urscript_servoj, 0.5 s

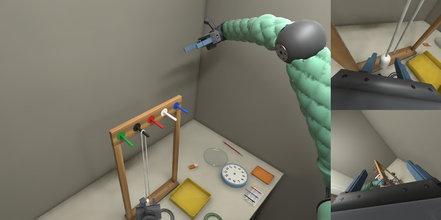R joints 149 -6 138 86 95 108 -85, 820 -340 764, 32 92 -24, 81 -40 -44, 110. L joints 28 42 -45 122 -148 48 21, 730 81 118, 66 -56 -50, -65 -76 0, 50. Torso joints 699. Base. Camera 281 462 1105, 53 -61 -59, -75 -66 0
servoj([2.6034, -0.1066, 2.4064, 1.5026, 1.6524, 1.8908, -1.4819]) # right
rq_move(0) # right
servoj([0.4864, 0.7309, -0.7803, 2.1310, -2.5811, 0.8426, 0.3585]) # left
rq_move(138) # left
set_torso([0.699])
set_base([0.000, 0.000, 0.0000])

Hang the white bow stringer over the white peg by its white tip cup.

servoj([0.4861, 0.7315, -0.7798, 2.1300, -2.5788, 0.8410, 0.3579]) # left
rq_move(255) # left
set_base([0.000, 0.000, 0.0003])
